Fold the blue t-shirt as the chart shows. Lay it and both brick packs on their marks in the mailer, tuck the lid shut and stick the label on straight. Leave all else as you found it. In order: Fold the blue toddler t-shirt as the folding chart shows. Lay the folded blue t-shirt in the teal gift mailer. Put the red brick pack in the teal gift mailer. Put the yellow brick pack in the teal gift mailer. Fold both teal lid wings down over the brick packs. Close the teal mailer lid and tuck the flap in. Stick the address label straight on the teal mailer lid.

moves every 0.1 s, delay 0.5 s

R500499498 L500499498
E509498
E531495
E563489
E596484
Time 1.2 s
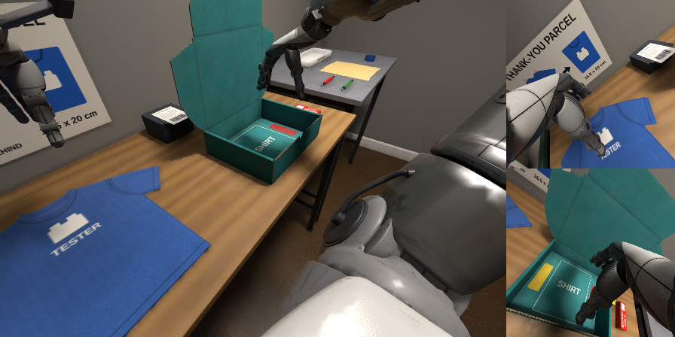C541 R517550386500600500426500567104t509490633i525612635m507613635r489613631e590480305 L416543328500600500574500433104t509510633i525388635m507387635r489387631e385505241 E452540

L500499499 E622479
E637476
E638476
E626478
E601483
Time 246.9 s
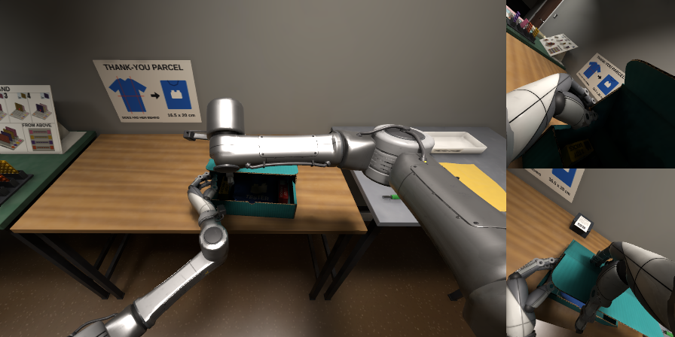C542 R484607370499600493510507599104t508482629i525612635m506613635r489608631e570565331 L465627379531506595594516469000t518455634i524441635m506443635r489449630e417641262 E500542

R501494497498500500500 Lt504468483r500501500
R501494499497500500500i500501500 Lt504468483
R500494500496500501500 Lt504468483
R500494500495500501500 Lt504468483r500499500
R501494501495500500500 Lt504468483
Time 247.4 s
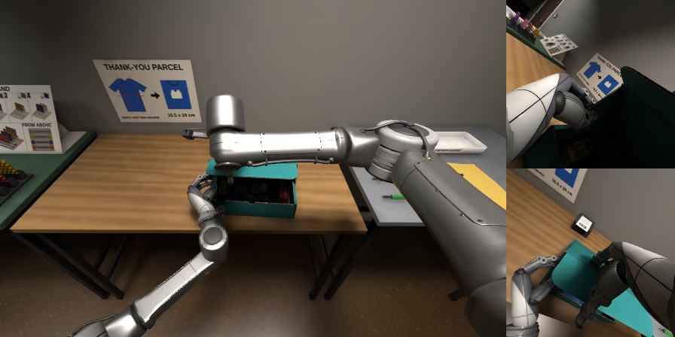C542 R484604366499600491508509599104t508488632i525612635m506613635r489612631e571562331 L465627379531506595594515469000t518455634i524441635m506443635r489449630e417641262 E500542

R501495501495500500500 Lt504468483
R500495501494500501500 Lt504468483r500501500
R500496501495500501500 Lt504468483
R501497501497500500500 Lt504468483
Lt504468483r500499500
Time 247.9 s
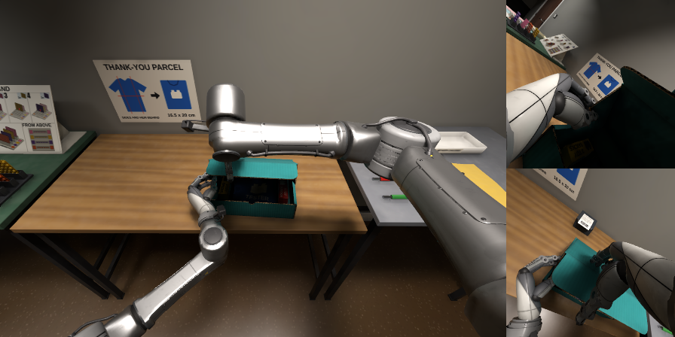C542 R484602366498599484508516598104t509489633i525613635m506613635r489613631e570561331 L465627379531506595594515469000t518455634i524441635m506443635r489450630e417641262 E500542

R500498499499500500500 Lt504468483
Lt504468483
Lt504468483r500501500
Lt504468483
R501500500 Lt504468483
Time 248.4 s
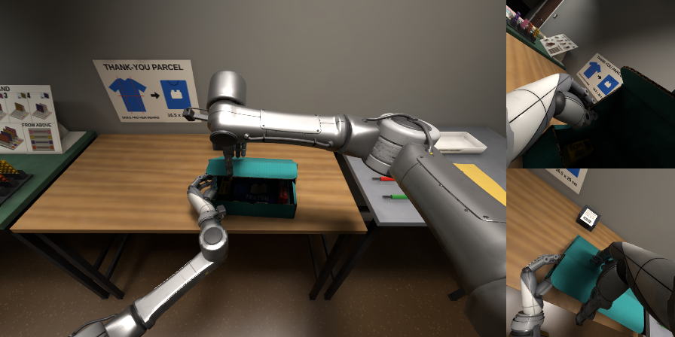C542 R485600367498597476508524597104t509489633i525613635m506613635r489613631e569560332 L465627379531506595594515469000t518455634i524441635m506443635r489450630e417641262 E500542

R501500501t500501500i500499500m500499500 Lt504468483r500499500
R501501503499499500500 Lt504468483
R501501504t500502500i500499500m500498500r500499500 Lt504468483
R501501505499499501500m500499500 Lt504468483i496521490r500501500
R501502506498499501500t500501501i500499501m500498500r500498500 Lt504468483
R501502506m500499500 Lt504468483
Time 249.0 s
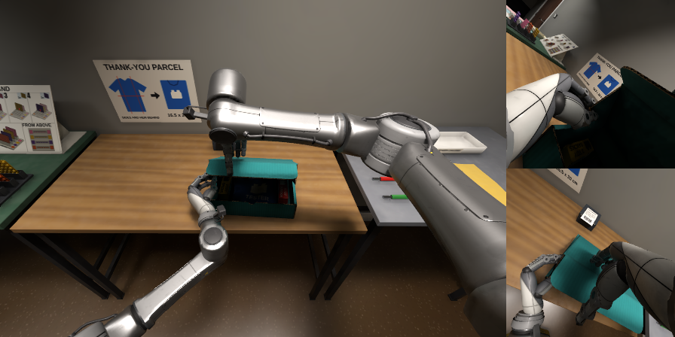C542 R485600367498597475508525596104t509490633i525612635m506613635r489613631e569559332 L465627379531506595594515469000t518455634i524441635m506443635r489450630e417641262 E500542

R501502505t500501500i500498500m500498500r500498500 Lt504468483m500505498r500499500
R501502503500499500500t500501500i500498500m500499500 Lt504467483r500498501
R501502502t500501500 Lt504467483
R501502502t500501500m500499500r500499500 Lt504467483r500501500
R501502501500500500500t500502500i500499500 Lt504467483i493521490r500500499
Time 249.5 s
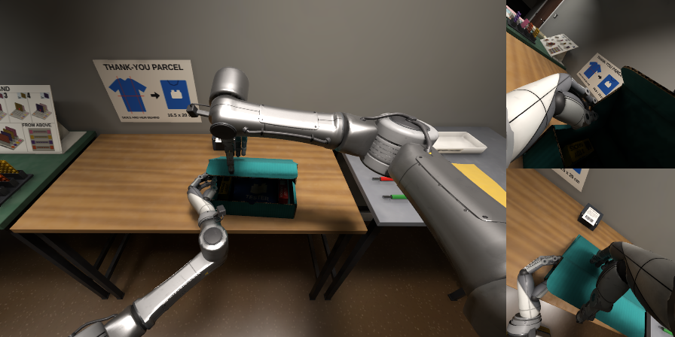C542 R485601371498596472506528596103t509492633i525611635m506610635r489611631e569560332 L465628379531506595594515469000t517456634i528442635m506443635r489450630e417641262 E500542

R501502500t500504501i500498500m500499500r500498500 Lt505467483
R501503498502500500500t500501500i500499500r500499500 Lt505467483
R501503498504500500500t500502500i500499500m500499500r500498500 Lt505467483r500501500
R500502498505500500500t500510501i500495501m500497500r500497500 Lt505467483r500501500
R500502498505500500500t500501500i500498500m500498500 Lt505467483
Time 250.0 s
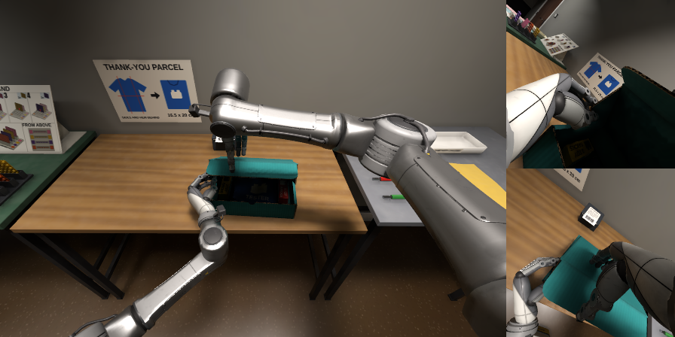C542 R485603373498596472505529596099t509494633i525609635m506609635r489609631e568560332 L465628379531506595594515469000t518456634i527441635m507443635r489450630e417641262 E500542

R500502497505500500500t500505500i500497500m500498500 Lt505467483r500501500
R501502498505500500500t500509501i500494501m500496501 Lt505467483
R501502498505500500500t500516501i500491501m500494500r500499500 Lt505467483
R500502498504500500500t499496499i500501499m500498500 Lt505467483r500499500
R500502499504500499500i500505499 Lt505467483r500498501
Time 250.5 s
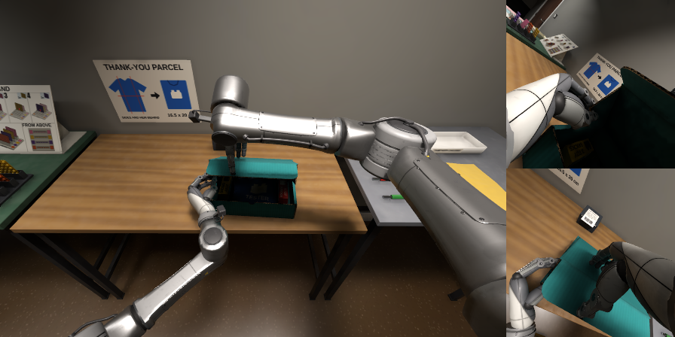C542 R485605373498598478505522597088t510501635i525604636m506607635r489606631e569562331 L465627379531506595594516469000t518456634i524441635m506443635r489450629e417641262 E500542

R501502499505500499500t498489498i500505499m500501500r500498500 Lt505467483
R501502498505500500500 Lt505467483r500501500
R501502498504500500500i500499500m500499500 Lt505467483i497521490r500501500
R500502498504500500500t500500499r500499500 Lt505467483r500500499
R500502498505500500500t500505501i500498500r500499500 Lt505467483r500498500
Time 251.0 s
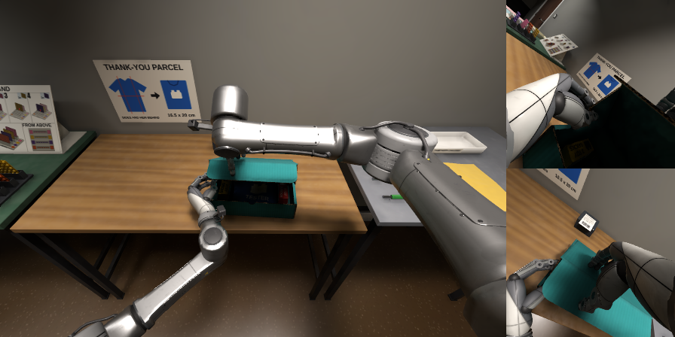C542 R485606373499599486506514599084t511502634i525601636m506603635r489605631e570564331 L465627379531506595594516469000t518456634i524441635m506443635r489450630e417641262 E500542

R501502498505500500500t500503501i500499500 Lt505467483r500499500
R501502499504500500500m500499500 Lt505467483r500501500
R500502499504500500500t500501500i500499500r500499500e500499500 Lt505467483
R500502498505500499500t500502500r500498500 Lt505467483
R501502498505500499500t500511501i500493501m500497500r500497500 Lt505467483
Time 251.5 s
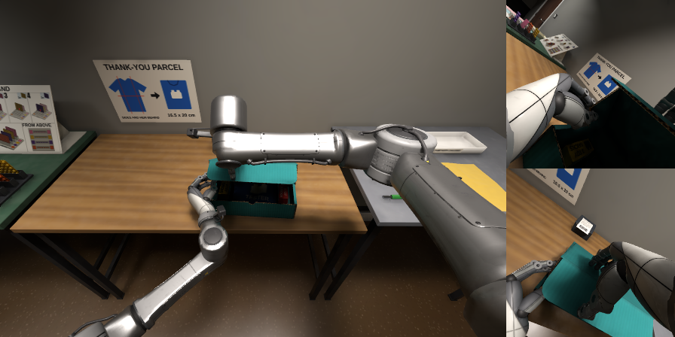C542 R485607373499600495505505600087t510499633i525602635m506602635r489603631e571565331 L465628379531506595594516469000t518456634i525441635m506443635r489449629e417641262 E500542

R501503499505500500500t501522501i499488501m500493500 Lt505467483
R501502500505500500500t502532498i499483500m500490499 Lt505467483r500499500
R500502499504500500500t500520499i499490500m500495500r500495500 Lt505467483
R500502499503500500500t500510498i500491499m500496500r500494500 Lt505467483
R501502499503500500500t498502499i500494499m500499500 Lt505467482r500501500
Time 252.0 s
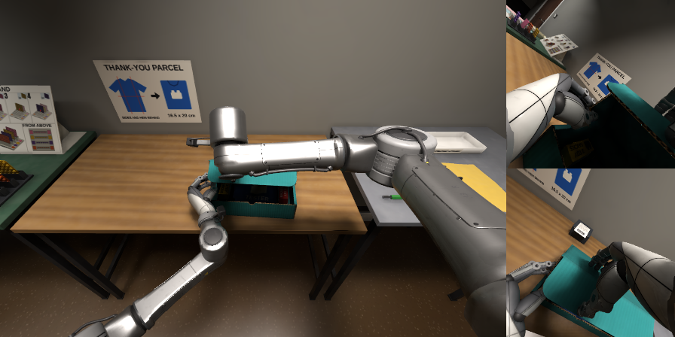C542 R485609373500600503505497600082t511502634i525599636m506601635r489601631e572566331 L465628379531506595594515469000t518456634i525441635m506443635r489450629e417641262 E500542

R501502499t498494500i501500500m500502500r500501500 Lt505467482
R500502499501500500500t498487500i500506500m500505500r500504500 Lt505467482
Rt498486500i500507500m500506500 Lt505467482
R501501499t498487499i500507499 Lt505467483r500499500
Rt499492499i500503500 Lt505467483
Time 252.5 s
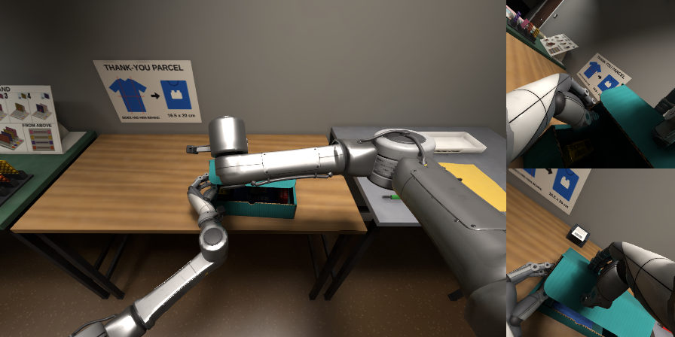C542 R485610373500599511505489599057t513518634i524591636m506592635r489594631e572567330 L465628379531506595594515469000t518456634i525441635m506443635r489449630e417641262 E500542

Rt499495499 Lt505467483
Ri500499500 Lt505467482r500501500
Rt500499500 Lt505467482
Lt505467482
Rt500502501 Lt505467482r500499500
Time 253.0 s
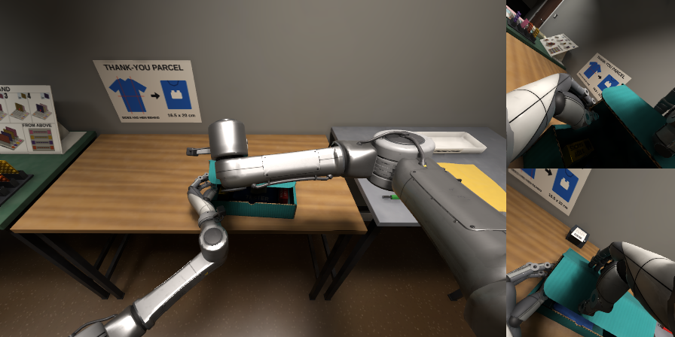C542 R485610373500599511505489599080t511502633i525599635m506598635r489598631e572567330 L465628379531506595594515469000t518456634i525441635m506443635r489450629e417641262 E500542

R501500499501500500500t500503501m500499500 Lt505467482r500498501
R501500499502500500500t501504500i500499500r500499500 Lt505467482
R501501499503500500500t500507500i500496500m500498500 Lt505467482r500501500
R501502499504500500500t501516500i500491500m500496500r500498500 Lt505467482r500501500
R500502500504500500500t502528499i499485500m500492500 Lt506467482r500500499
R500502500504500500500t502527499i499486500m500492500r500493500 Lt506467483r500498500
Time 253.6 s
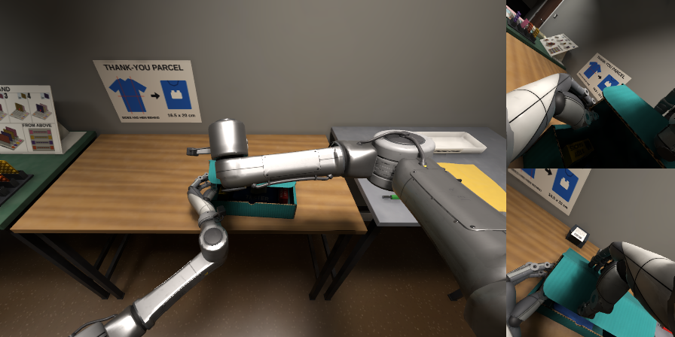C542 R485610373500599511505489599080t511501634i525598635m506598635r489598631e572568330 L465628379531506595594515469000t518456634i525441635m506443635r489450630e417641262 E500542

R500502500505500499500t501517499m500492500 Lt506467483r500499500
R500502499505500499500t499505500i500494500m500497500r500496500 Lt506467482r500501500
R500503499505500500500t499497500i500500499m500501500r500504500 Lt506467482
R501503499504500500500t500498500i500499500m500501500r500503500 Lt506467482
R501503499504500500500i500501500r500503500 Lt506467482
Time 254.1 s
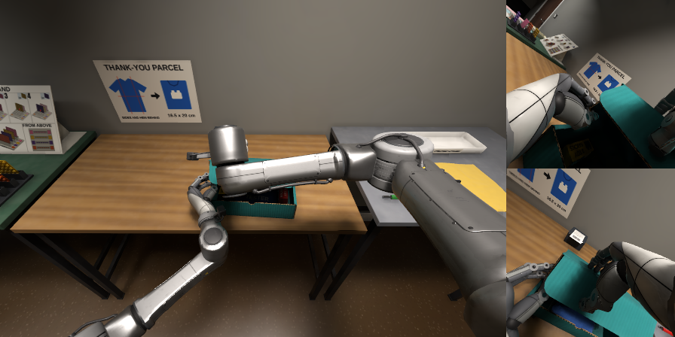C542 R485611374500598518506482598058t513517634i524590636m506592635r489595631e572569330 L465628379531506595594515469000t518456634i525441635m506443635r489449630e417641262 E500542

Ri500499500r500499500 Lt506466482
R500503499503500500500t500499500i500501500r500501500 Lt506466482
Rt499496500i500502500m500502500r500503500 Lt506466482
Ri500503500r500502500 Lt506467482
R501502500t499496500m500501500r500501500 Lt506467482
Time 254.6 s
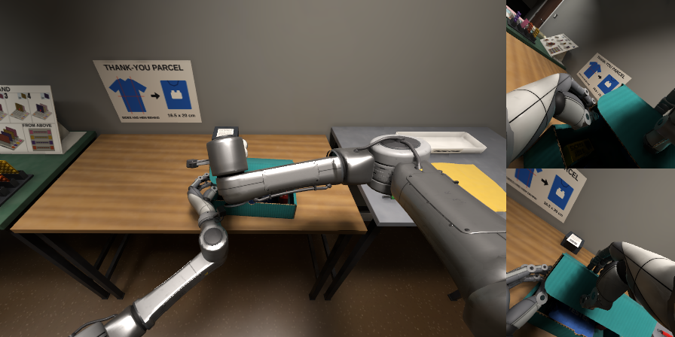C542 R485611374501597526506474596057t513517634i524589635m506591635r489594631e572570330 L465628379531506595594515469000t518456634i525441635m506443635r489450630e417641262 E500542

Rm500499500r500498500 Lt506466482
Ri500499500m500499500r500497500 Lt506466482
R501501499501499500500t500500501i500498500m500498500r500496500 Lt506466482
R501501499503499500500t500501501 Lt506466482
R501501499504500500500t500499500i500498500m500498500
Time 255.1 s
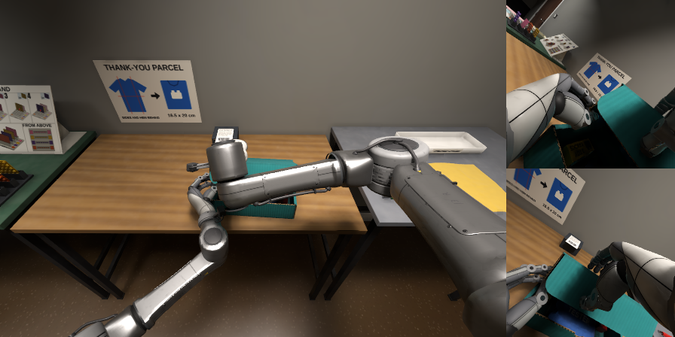C542 R485612374501596528506472596063t512513634i524592635m506592635r489596631e572571329 L465628379531506595594515469000t518456634i525441635m506443635r489450629e417641262 E500542

R501502499504500500500t500507499i500496500r500495500
R501503500504500499500t500507499r500494500
R501503500504500499500t500507500e499501500
R501502500504500500500t500505500m500499500e501500500
Rt500504500
Rt500504500
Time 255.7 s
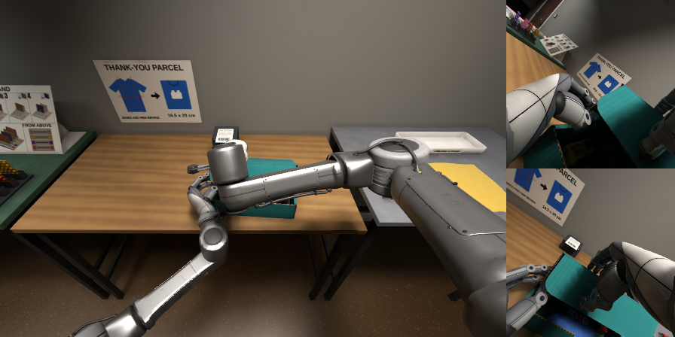C542 R485612374501595531505469595062t512512634i524590635m506590635r489592631e572572329 L465628379531506595594515469000t518456634i525441635m506443635r489450629e417641262 E500542

Rt499504500
Rt499504500
Rt499504500i500498500 Lt504477490i498514494m500503499
Rt499504500 Lt501494498i499503499m500501500
Rt499504500 Lt500501500i500499500m500499500
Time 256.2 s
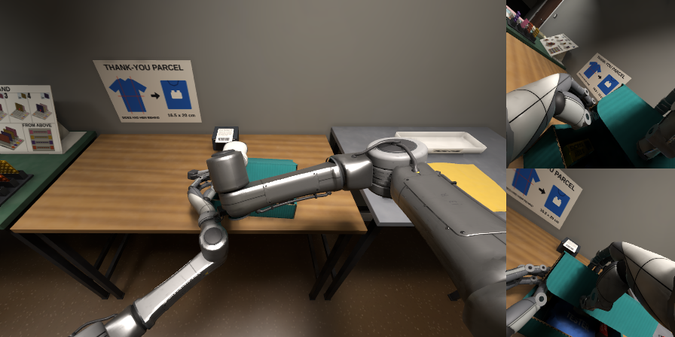C542 R485612375502593536505464593058t513515634i524589635m506590635r489586631e572571329 L465628379531506595594515469000t518456634i525441635m506443635r489450629e417641262 E500542

Rt499503500 Lr500499500
Rt499502500 Li500499500m500499500r500498500
Rt499502500i500499500 Lt500500499i500499500m500499500
Rt499502500 Lt500503500i500496500m500496500r500496500
Rt499502500 Lt499508500i500492500m500492500r500491501
Rt499503500 Lt499508500r500491500
Rt499505500i500498500 Lt499505500i500497500r500489501
Rt499505499 Lr500491501
Rt500507499i500495500m500497500r499497500
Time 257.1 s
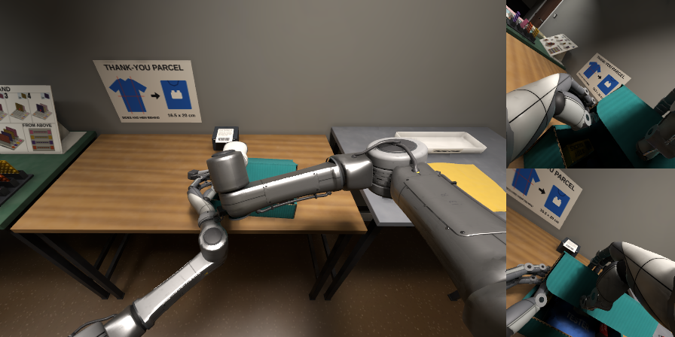C542 R485613375502593536505464593058t513515634i525589635m506589635r489586631e572572329 L465628379531506595594516468003t517459634i525439635m507441635r489448629e417641262 E500542

Rt500507499 Li500501500r500497501
Rt500507500i500495500
Rt499506500i500496500r500499500
Rt499505500i500497500
Rt499504500i500498500
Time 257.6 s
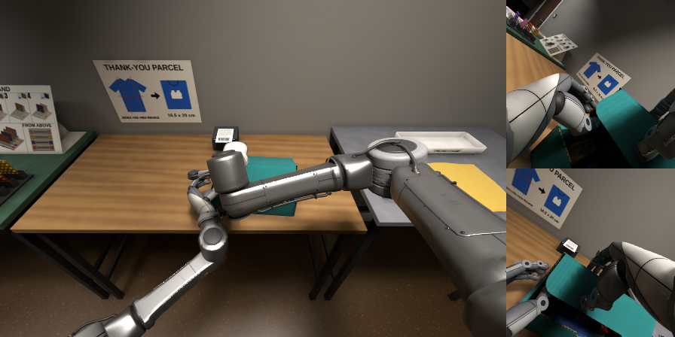C542 R485613375502593536505464593058t513515634i525589635m506590635r489586631e572572329 L465628379531506595594516468018t516466634i525432635m507433635r489434631e416641262 E500542

Rt499503500i500499500m500499500
Rt499502500 L501499495
Rt499502500 L500500491i500499500m500499500
Rt499502500 L500501487
L500500484
Rt500503500 L500500482500501500500
Rt500504500 L499500482t500501500r500499500
Rt500504500i500498500 L498500483e493500490
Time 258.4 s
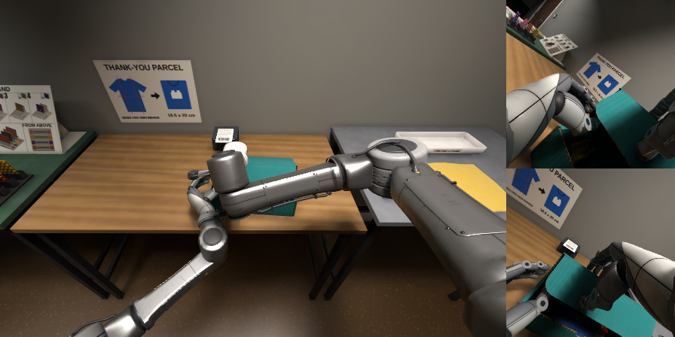C542 R485613375502593536505464593058t513514634i525588636m506588636r488585631e572572329 L465628377531506595594516468017t516466634i525433635m507433635r489432631e416642260 E500542

Rt500504500 L498499485500501500500m500499500
Rt500503500i500499500 L496499487499502500500
Rm501500500 L493498489498502500500i500499500
L488497490498504500500
L484497491497505500500t500501500r500499500
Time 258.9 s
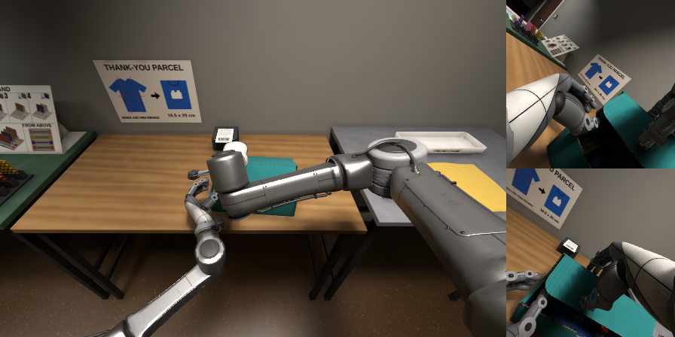C542 R485613375502593536505464593058t513514634i525588636m506588636r488585631e572572329 L465629369532507595593516467018t516467634i525432635m507432635r489431631e413643253 E500542

Rt500502500 L480496492495506500500e480495484
Rm499500500 L479496493495507500500m500499500e484496479
L481495495495507500500e487496481
Rt500503500m500499500 L484495497495507500500i500499500e488496486
Rt500504500 L486496499496507500500e485494491
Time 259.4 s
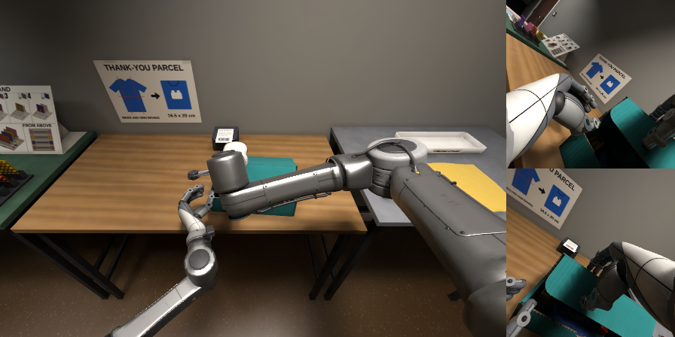C542 R485613375502593536505464593058t513514634i525588636m507588636r488585631e572572329 L460628363537510592591514462020t516467634i525431635m507431635r489431631e405641247 E500542

L487495500496508500500t500501500r500499500e484492495
L488494501496508501500e484491496
L489494501496508501500i500499500m500499500e482489499
L489494501495509501500e475484503
Rt500502500 L489493502495509501500t500501500m500499500r500499500e468478508
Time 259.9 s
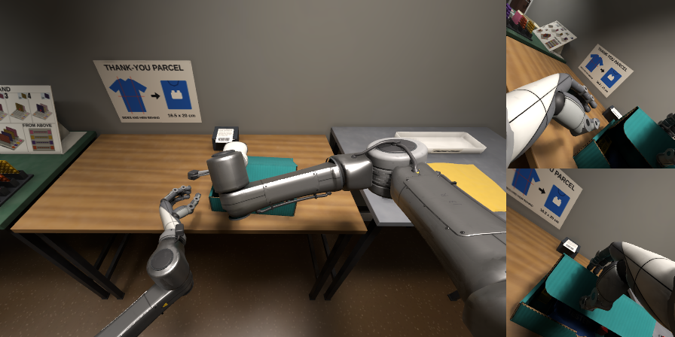C542 R485613375502593536505464593058t512514634i525588636m507588636r488584631e572572330 L451626360549519585585510449022t515468634i525431635m507430635r489430631e396638237 E500542

L490493504495510502500e465472512
L491493505496510502500i500499500m500499500r500499500e465469514
L491494505496511502500e466466515
L492494506495511502500t500501500m500499500r500499500e469465516
L493493507495510503500
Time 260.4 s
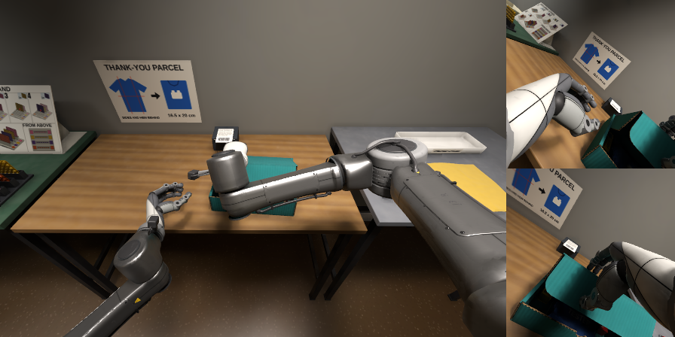C542 R485613375502593536505464593058t513514634i525588636m507588636r488584631e572572330 L445624361562526574576505435024t515469634i525429635m507429635r489429632e384630237 E500542

L495494506496509503500
L497495505498507502500
L498496503499504501500
L500497501499502501500
hold
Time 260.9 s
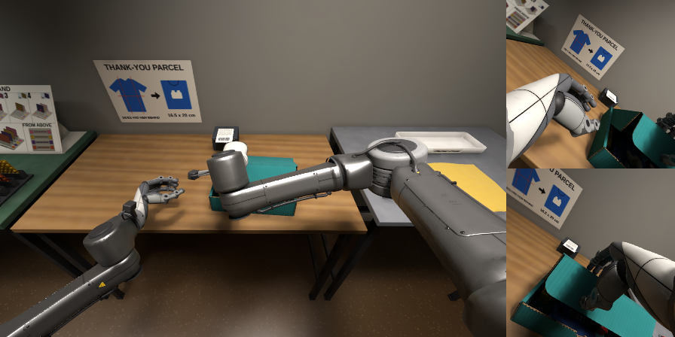C542 R485613375502593536505464593058t512514634i525588636m507588636r488584631e572572329 L440622363574534558561501421026t515470634i525428635m507428636r489428632e367612245 E500542

L501499499
hold
hold
R501500501499500500500t500501500i500500499m500501500r500502500
R501500501498500500500t500499500i500502500m500502500r500505500
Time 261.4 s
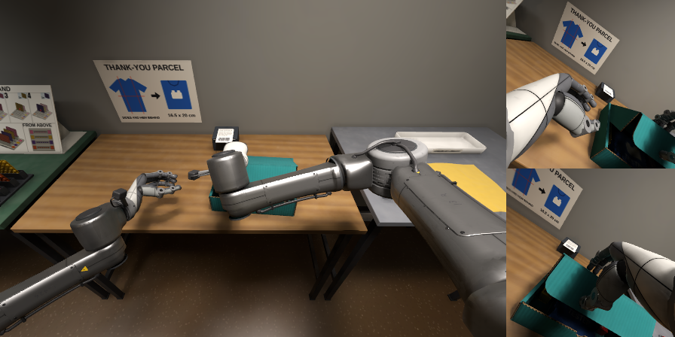C542 R485613375502593536505464593058t512514634i525588636m507588636r488584631e573572329 L439620365578538549553500415026t515471634i525428635m507428636r489427632e362605248 E500542

R501499502497500500500t500497500i500504500m500503500r500507500
R502499502496500501500t500498499i500502500r500505500
R502500503495500501500t499496499i500504500m500504500r500505500
R502500503495501500500i500502500
R502500502495501500500t499496500i500504500m500504500r500504500
R501500502496500500500t500498500i500501500m500501500r500501500
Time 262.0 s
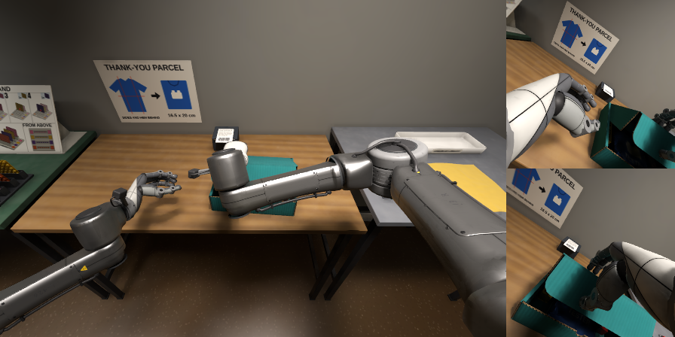C542 R485613375502594534505466594060t512513634i525589635m507589636r488588631e572571330 L439620365578538549553500415026t515471634i525428635m507428636r489427632e362605248 E500542

R501500502496500501500t499497500i500503500m500502500r500502500
R502500501496500501500
R502500501497500500500r500502500
R501500501498500500500
R501501500498500500500t500501501
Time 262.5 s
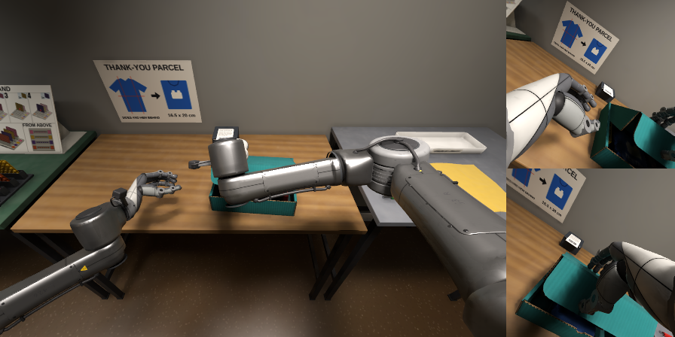C542 R486613377502597524506476597071t511507633i525594635m507594636r488595631e573570330 L439620365578538549553500415026t515471634i525428635m507428636r489427632e362605248 E500542

Rt500503501i500499500r500498500
R501501499499500500500t501511500i500495500m499498499r500494500
R501503499t501511500
R501503499t500509500m500498500r500496500
R501503499t500508500i500495500m500497500r500497500
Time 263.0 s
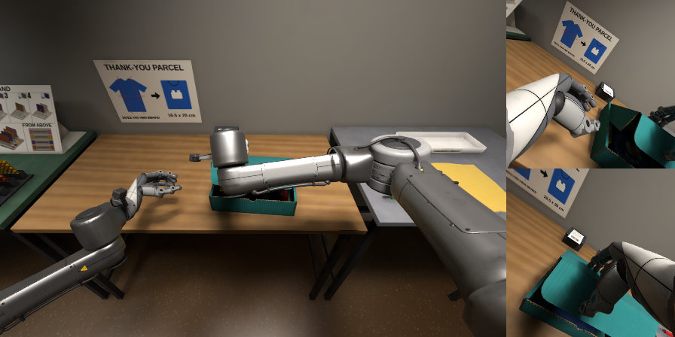C542 R486614377501598517507483598076t511503633i525596635m507595636r488596631e572570330 L439620365578538549553500415026t515471634i525428635m507428636r489427632e362605248 E500542

R501504499t500508500r500497500
R501504499501500500500t500508500m500497500
R501503499502500500500t500508500m500497500r500498500
R501503499503500500500t500509500e501500500
R501504499504500500500t500509500
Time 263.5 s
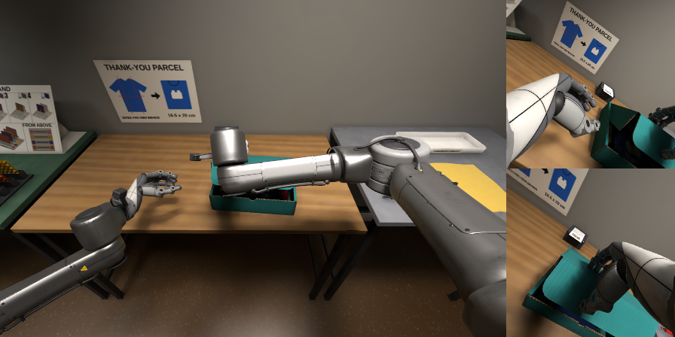C542 R486615377501599516507484598070t512508634i525593635m506594635r488591631e572571330 L439620365578538549553500415026t515471634i525428635m507428636r489427632e362605248 E500542

R501503499505499500500t500509500i499497500r500499500
R501503499505499500500t500508500i499496500
R501503499506500500500t500508500m500497500r500499500
R501503499506500500500t499507500i500495500r500499500
R501503498506500500500t499507500m500497500r500498500
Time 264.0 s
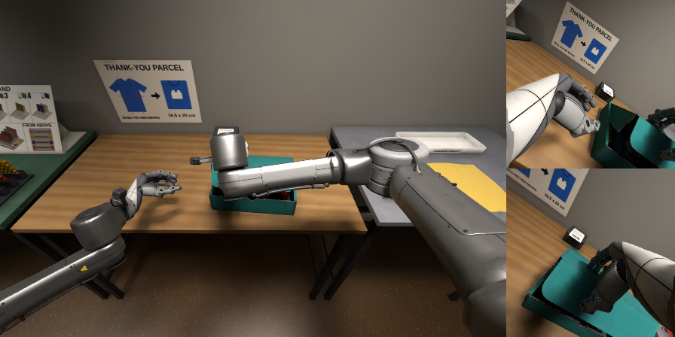C542 R486616377501598519507480598066t512509634i525591635m506592635r488587631e572571330 L439620365578538549553500415026t515471634i525428635m507428636r489427632e362605248 E500542

R501502499505500500500t499507499
R501501499503500500500t499507499
R501500500502500500500t499508499i500496500m500498500
Rt499507500i500495500m500497500r500498500
R501500499t498508500
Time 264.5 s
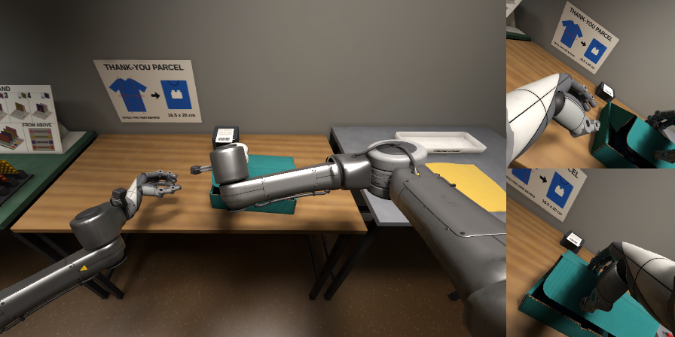C542 R486617377502596529506471595062t512511634i525589635m506590635r488586631e572573329 L439620365578538549553500415026t515471634i525428635m507428636r489427632e362605248 E500542

Rt498508500r500498500
Rt498508500 L501499500
Rt498508499 L501497504499502501500
Rt498508499 L501495509498503502500r500501500
Rt498508499m500497500 L502493514496505503500t500499500i500501500m500501500
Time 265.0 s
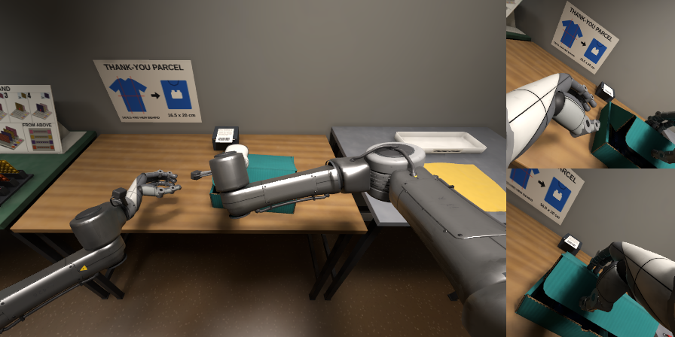C542 R486618377502594533506467594059t512513634i525588636m506588635r489584631e572574329 L439620365578538549553500415026t515471634i525428635m507428636r489427632e362605248 E500542

Rt498508499 L502492518495507505500t500498500i500502500m500502500r500502500
Rt497508499i500495499 L502491522495508506500t500495499i500503499m500502499
Rt497508499 L503490523494508507500t500501500i500501500m500501500
Rt497508499 L504490524494508507500t500501500r500502500
Rt497507499i500498500 L504491523494508507500t500492498i499504499m500503499r500502500e502451540
Rt498505500 L505492522495508508500t500499500i500501500m500502500r500502500e506452539
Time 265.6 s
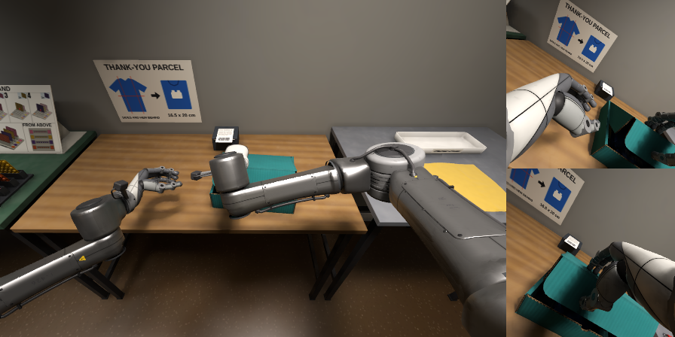C542 R486618377502594533506467594058t512513634i525587636m506588635r489584631e572574329 L439618370580542543548498412025t515470634i525429635m507429636r489428632e358595258 E500542

Rt498504500i500499501m500499500 L506493522496507509500t500498501i500502500m500503500r500502500
Rt499503500i500499500 L506494521496507508500t500496499i500503500m500502500
Rt499503500 L507495520496506508500t500502500i500499500m499500500
Rt499504500 L508496520497505509500t500500501i500501500m500501500r500501500
Rt498506499 L510497519497505509500t500497500i500502500m500501500r500502500
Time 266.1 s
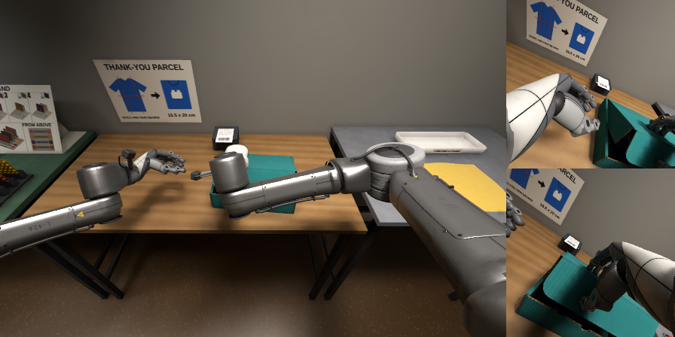C542 R486618377502594533506467594058t512513634i525586635m506587635r489584631e572574329 L441615383580555525534493406017t516465633i524433635m507431635r489431632e358571278 E500542

Rt498508499i500498500m500498499r500499500 L511498519498504509500t500502500i500499500m501500500r500501500
Rt498508499i500497500 L513499519498504509500t500499500i500501500m500503500r500502500
Rt498506500i500498500 L515501518498504510500t500496499i500502500m500501500r500502500
Rt498505500 L517501518498503510500t501486497i499507499m499503499r500503500e531477529
Rt498504500i500499500m500499500 L518502517498503509500t500500501i500500501m500501500e533480528
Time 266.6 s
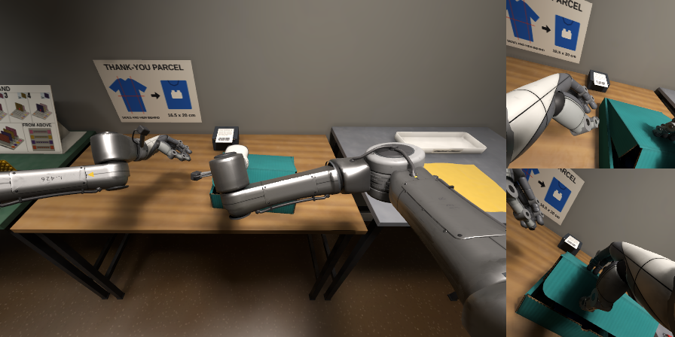C542 R486618377502594533506467594059t512512634i525587635m506587636r489584631e572574328 L445614394573567511523491403017t516466634i524433635m506433635r489433632e366552294 E500542

Rt499504500 L519503517499503509500t500501502i501501501m500503501r500502500e535484527
Rt498505499 L520504516499503509500t499499500i500502500m500501500e536486525
Rt498506499i500498500 L521504516499503509500t500501500i500501500m500500501e538488524
Rt498506499 L522504515499503509500t500501500i500501500m500501500e538492522
Rt498506500 L522504513499503508500t500501501i501501500m500502500r500501500e537496520
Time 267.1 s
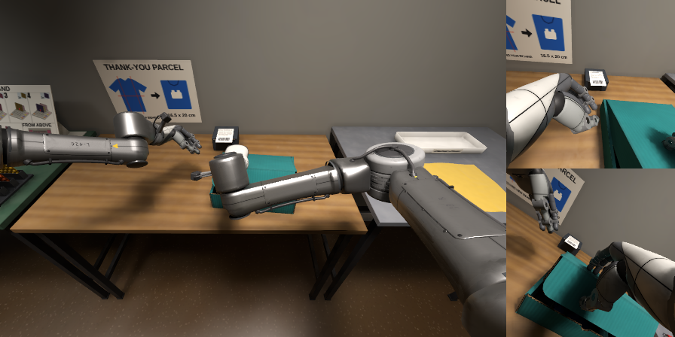C542 R486618377502594533506467594058t512513634i525587635m506587635r489583631e572574328 L451615404562578503517490402004t517457632i524438635m506436635r489436632e381540309 E500542

Rt498505500 L521505512499503508500t500496499i500503499m500502499e537498518
Rt499504500i500499500 L519506512500503508500t500501500i500501500m500501500e537501517
Rt499504500 L520506511500503507500t500498500i500501500m500501500r500501500e535503514
Rt498504500 L520507509499503506500t501491497i499505498m500503499r500506500
Rt498505500i500498500 L520508509499503506500t500500501i500502500m500502500r500502500
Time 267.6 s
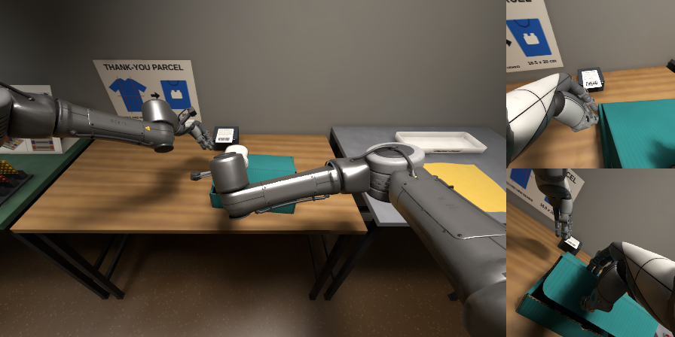C542 R486618377502594533506467594058t512513634i525587635m506587635r489583631e572574328 L461619413549587497512490401006t517461634i525438636m506438636r489438632e399534321 E500542

Rt498506500 L520510508499503505500t500499501i500503501m500504500r500505500
Rt498507499i500497500 L519511507499503505500t500500502m500504501
Rt498506499i500498500 L519512506499503505500t500496499i500502499m500501500
Rt498505499 L518511505500503504500t502485495i498508497m500504498
Rt498504500i500499500 L515510504500503503500t502478491i497512495m500506497
